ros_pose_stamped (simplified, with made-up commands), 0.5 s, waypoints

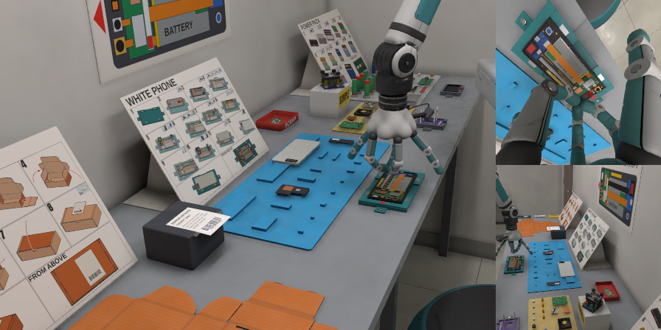R 405 215 68, 1 0 -100, 39 92 0, 2, tips 0 -9 132, 102 -33 138, 6 7 132, -6 7 133, -102 -33 138. Base. Camera 519 1361 576, 16 -90 -39, -99 -15 -6
pose: {position: {x: 0.4053, y: 0.2152, z: 0.0682}, orientation: {x: 0.200, y: 0.980, z: -0.001, w: 0.003}}
gripper: {position: 0.0024}
thumb: {thumb_x: 0.0000, thumb_y: -0.0090, thumb_z: 0.1323}
index: {index_x: 0.1023, index_y: -0.0334, index_z: 0.1377}
middle: {middle_x: 0.0064, middle_y: 0.0068, middle_z: 0.1325}
ring: {ring_x: -0.0065, ring_y: 0.0065, ring_z: 0.1328}
little: {little_x: -0.1023, little_y: -0.0330, little_z: 0.1378}
base: {forward: 0.0000, left: 0.0000, turn_left: 0.000}

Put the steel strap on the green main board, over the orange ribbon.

pose: {position: {x: 0.3961, y: 0.2184, z: 0.0652}, orientation: {x: 0.167, y: 0.986, z: 0.000, w: -0.004}}
gripper: {position: 0.0000}
thumb: {thumb_x: 0.0000, thumb_y: -0.0077, thumb_z: 0.1311}
index: {index_x: 0.1019, index_y: -0.0334, index_z: 0.1379}
middle: {middle_x: 0.0045, middle_y: 0.0056, middle_z: 0.1313}
ring: {ring_x: -0.0044, ring_y: 0.0058, ring_z: 0.1310}
little: {little_x: -0.1022, little_y: -0.0333, little_z: 0.1380}
base: {forward: 0.0003, left: -0.0002, turn_left: 0.000}
